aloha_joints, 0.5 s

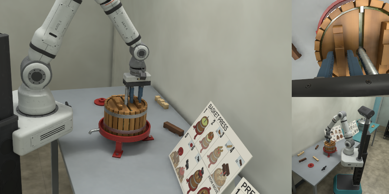R joints 38 20 126 1 34 87, 386 -253 955, 0 0 -100, -82 58 0, 26. Torso joints 530. Base. Camera -878 -1115 1629, 77 50 -39, 57 -82 8
[0.665, 0.351, 2.193, 0.012, 0.597, 1.511, 0.23, 0.530, 0.000, 0.000, 0.000]

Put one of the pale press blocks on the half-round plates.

[0.640, 0.286, 2.150, 0.009, 0.709, 1.469, 0.23, 0.530, 0.000, 0.000, 0.000]
